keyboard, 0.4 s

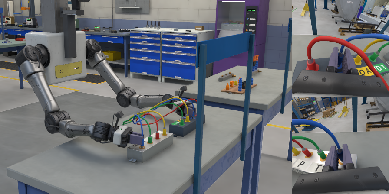R -20 554 1426, 96 10 -26, -26 0 -97, 14. L 249 553 1834, 63 9 -77, -78 0 -63, 14. Base. Camera 1460, 0 25 97, 100 -1 0

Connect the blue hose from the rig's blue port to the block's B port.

R> a1 f14 w1 j1 x14 L> a1 f14 w1 i1 x14
